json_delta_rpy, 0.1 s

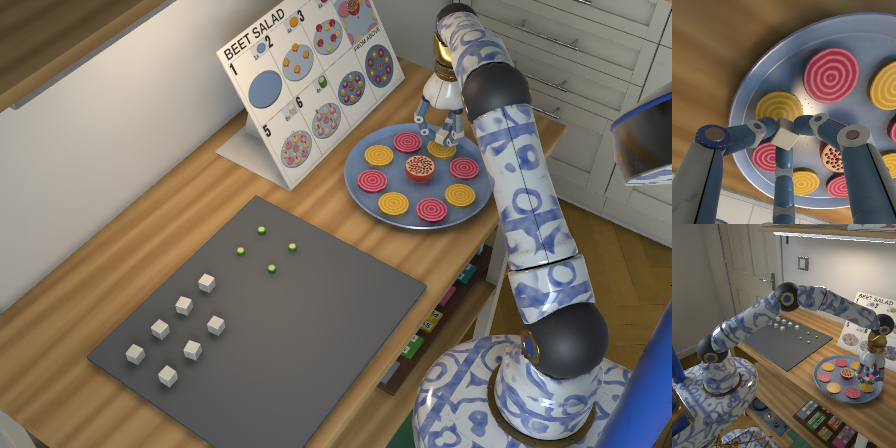R 468 -425 56, -1 1 -100, 1 100 1, 21, tips 0 -17 146, 17 10 146, -16 10 146. Base. Camera -30 672 1127, 38 -55 -75, -82 -57 0

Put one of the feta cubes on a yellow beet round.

{"arm": {"position": {"x": 0.3, "y": -1.8, "z": -6.7}, "grip": 0.04}}
